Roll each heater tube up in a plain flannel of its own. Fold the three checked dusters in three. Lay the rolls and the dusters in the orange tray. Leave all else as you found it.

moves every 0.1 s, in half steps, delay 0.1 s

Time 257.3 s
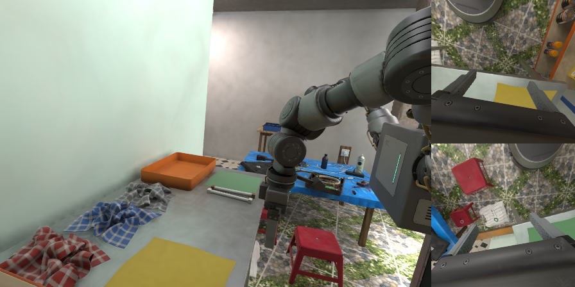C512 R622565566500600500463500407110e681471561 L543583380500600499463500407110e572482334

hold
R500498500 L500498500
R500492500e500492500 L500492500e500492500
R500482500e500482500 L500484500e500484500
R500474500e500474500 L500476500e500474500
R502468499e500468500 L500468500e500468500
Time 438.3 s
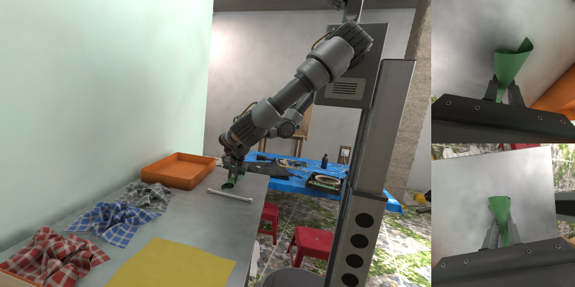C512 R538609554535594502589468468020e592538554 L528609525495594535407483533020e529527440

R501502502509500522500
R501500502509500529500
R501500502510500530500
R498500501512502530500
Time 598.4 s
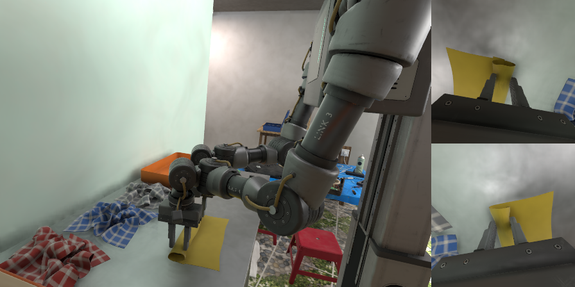C512 R492608440500600500598500480031e567548458 L482608394500600500402500519031e540549354

hold
R500500500500500500497 L500500500500500500497
hold
R500500500500500500497 L500500500500500500497
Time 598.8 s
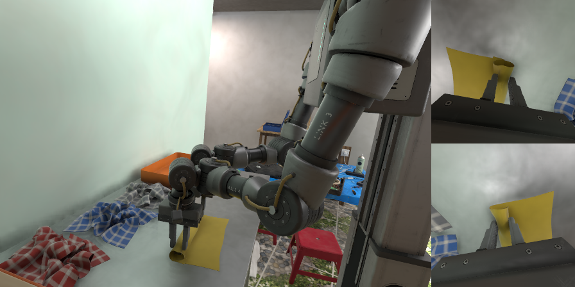C512 R491608440500600500598500480025e567548458 L482608394500600500402500519025e540549354

hold
R500500500500500500497 L500500500500500500497
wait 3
R501498502502500506500 L500498500502500506500
R502496501503500512500 L500496500503500510500
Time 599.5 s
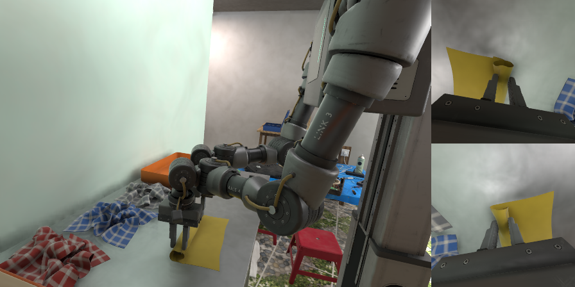C512 R491608440500600500598500480023e567548458 L482608394500600500402500519023e540549354

R502496501505500517500 L502494499503500518500e523506493
R502494499504500522500 L501494498505500524500
R502494499505500526500 L502494499505500526500
R502494499505500526500 L502496499505500526500
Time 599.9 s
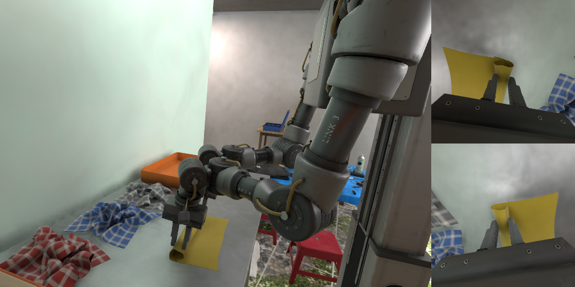C512 R492607440486599503597514480023e572550462 L482607394486599503403486520023e545551353

R500494500505500526500 L502496499503500526500
R500496500505500526500 L499496498503498526500
R500498500505500526500 L499498498505498526500
R500498500505500526500 L499498498505500526500
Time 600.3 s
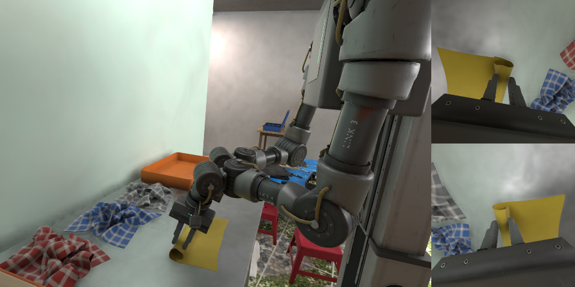C512 R492606440465594507592535481023e577550475 L483606394466594507408465518023e562552353

R502498499505498526500 L502498499506500527500
R502498501505498526500e496494538 L502498499506500527500
R502500499505500526500 L501500498506500527500
R502502499505500526500 L499502498505500526500
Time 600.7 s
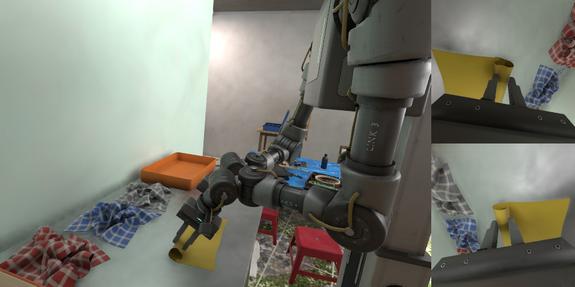C512 R492606440448585510583553483023e576549483 L483606394448585510417447517023e574551349

R500502500505500526500 L499502498505500526500
R501502502505500526500 L500502500506500527500
R501502502505500526500 L502500499505500526500
R501502502507500525500 L504502499505500524500
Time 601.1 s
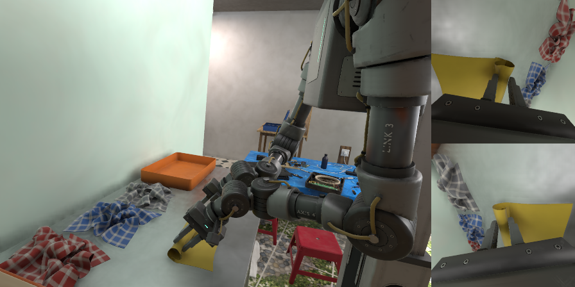C512 R492606440435575512573566485023e575549485 L483606394435575513427434515023e578550346

R502502499507500525500 L501504498505498526500
R502504499507500523500 L499506498505500524500
R500506500504500520500 L499506498504500520500
R500506500502500514500 L499504498502500516500
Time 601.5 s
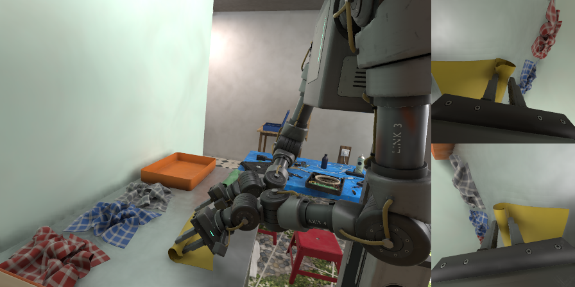C512 R492607440423561515560579488023e577550482 L483607394423562516439421512023e582550342

R501504502502500508500 L500504500
L500502500
hold
hold
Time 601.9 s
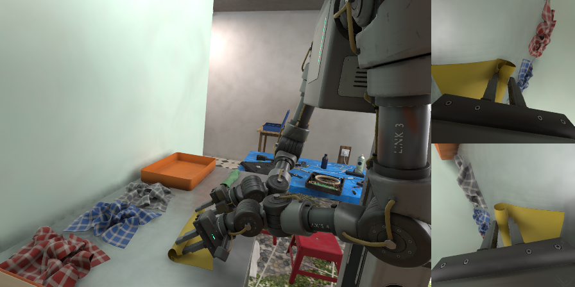C512 R493607440419557516556582489023e578550481 L483607394420557516444418511023e582550341

R500502500499500498506 L499502498500500500506
hold
hold
hold
R500502500501500496500 L501502502499500496500
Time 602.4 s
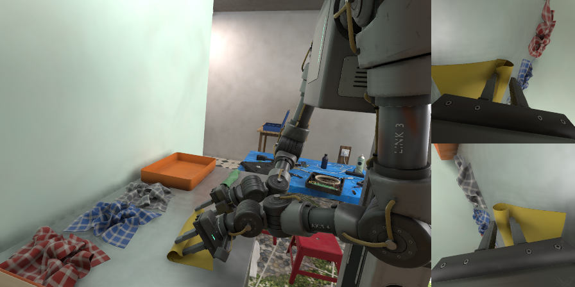C512 R493607440419557516556582489029e578550481 L483607394420557516444418511029e582550341

R502504499500500492500 L502502501498500492500
R504504499498500486500 L506502500498500484500
R508504498496500478500 L508502500496500478500
R508504498494500473500 L508502500495500474500
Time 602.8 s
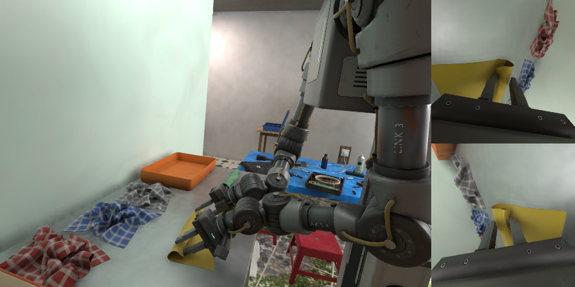C512 R493608440424563515561578488029e578550482 L484608393424564515438423512029e582550342

R508502498494500473500 L506502500495500474500
R506500498494500473500e488494516 L506500498494500473500e489500526
R506500498494500471500 L506500498494500471497
R506498498493500469500 L506500498494500471490
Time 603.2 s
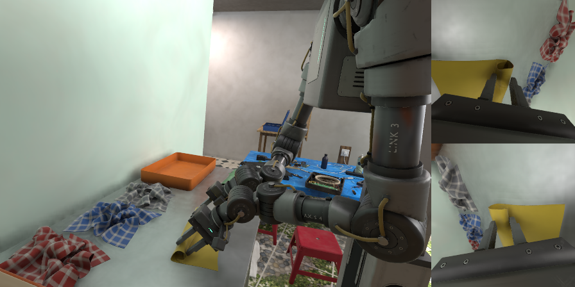C512 R495608439438577513576564485029e576549485 L486608393438577512424437515029e580550346

R508498498494500471500 L506498498494500471490
R507496496494500471500 L508500498493500469505
R506498498494500471500 L508502500493500469500
R504498499494500471500 L506500500494500471500
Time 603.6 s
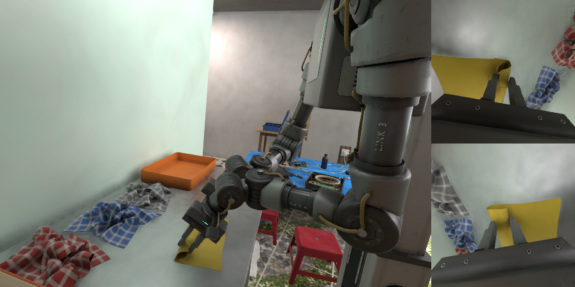C512 R496607439456589509588545483029e578550481 L487607393456589509412455517023e572551352

R506500498494500473500 L504500501494500473500
R506500498494500473500 L504500499494500473500
R504498501494500473500 L504498499494502471500
R504498499494500473500 L502498499494502473500e399498474
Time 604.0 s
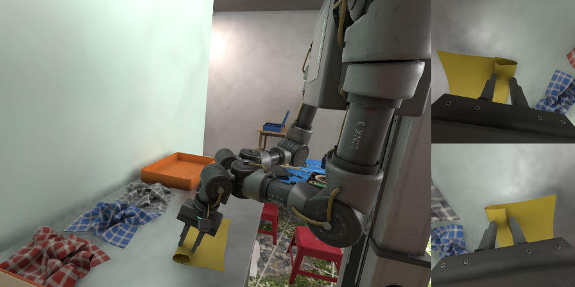C512 R497607439473596505594527481029e580551473 L488607393473596505406472518029e562552353

R504500499495500474500 L501498498494500473500
R503498497496500478500 L501500496495498476500e433494475
R504498499497500482500 L501498498497500482500
R502498499499500490500 L503498497497500488500
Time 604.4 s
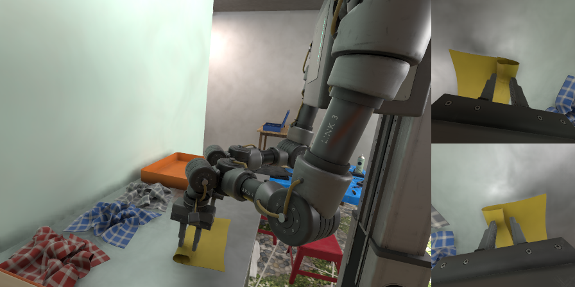C512 R498607438493600501598507481029e575551462 L489607393493600501402493519029e542551347

R502500499499500496500 L502498499
hold
hold
R500500500
